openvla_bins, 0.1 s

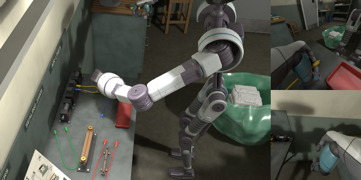R 27 -531 2230, -22 93 31, -92 -30 25, 11, tips 24 36 134, 26 81 135, 9 54 93. L -92 28 2110, 33 81 48, -47 58 -66, 7, tips 25 -38 133, 27 -75 135, 9 -54 93. Base. Camera 1464, 5 -73 -68

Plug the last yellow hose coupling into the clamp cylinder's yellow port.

128 128 128 128 128 128 24 128 128 128 128 128 128 128 128 128 128 125 126 128 127 128 6 128 128 128 128 129 127 128 128 128 128 128 128
